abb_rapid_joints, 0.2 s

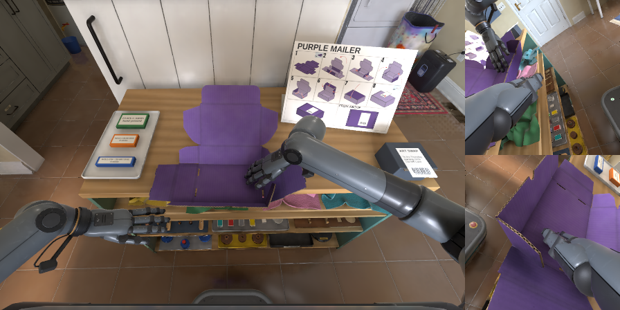R joints 28 50 -47 114 61 -76 -25, 470 -151 868, -5 -34 -94, 17 92 -34, 28, tips 58 103 74, 33 143 96, 6 153 100, -22 144 97. L joints -37 63 2 132 88 -56 -62, 300 284 850, 1 -6 -100, -29 96 -6, 29, tips 58 -103 74, 33 -143 96, 6 -153 101, -22 -144 97. Torso joints 717. Base. Head 0 53. Camera 121 0 1465, 61 0 -79, 0 -100 0
T_ROB_R: MoveAbsJ [28.2,50.3,-47.1,113.9,60.6,-75.8,-24.6], vmax, fine, tool0;
T_ROB_R: g_MoveTo 28.3;
T_ROB_R: Set_thumb [58.0,103.2,74.0];
T_ROB_R: Set_index [33.3,142.7,96.2];
T_ROB_R: Set_middle [5.6,153.4,100.4];
T_ROB_R: Set_ring [-21.9,144.3,96.9];
T_ROB_L: MoveAbsJ [-36.7,62.5,2.2,131.9,87.9,-55.7,-62.3], vmax, fine, tool0;
T_ROB_L: g_MoveTo 28.6;
T_ROB_L: Set_thumb [57.9,-103.0,73.8];
T_ROB_L: Set_index [33.4,-143.1,96.0];
T_ROB_L: Set_middle [5.6,-153.2,101.3];
T_ROB_L: Set_ring [-21.8,-143.8,96.9];
Set_torso [717.5];
Set_base [0.0,0.0,0.0];
Set_head [0.0,52.7];

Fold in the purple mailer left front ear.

T_ROB_R: MoveAbsJ [30.1,48.7,-49.6,111.5,59.3,-78.7,-23.3], vmax, fine, tool0;
T_ROB_R: g_MoveTo 13.7;
T_ROB_R: Set_thumb [58.1,103.2,74.2];
T_ROB_R: Set_index [33.2,142.6,96.7];
T_ROB_R: Set_middle [5.6,142.5,111.3];
T_ROB_R: Set_ring [-21.8,143.8,97.2];
T_ROB_L: MoveAbsJ [-30.4,63.1,-4.6,132.1,83.4,-55.7,-57.9], vmax, fine, tool0;
T_ROB_L: g_MoveTo 28.4;
T_ROB_L: Set_index [33.5,-143.1,96.2];
T_ROB_L: Set_middle [5.6,-153.3,101.1];
Set_base [-0.1,0.0,0.0];
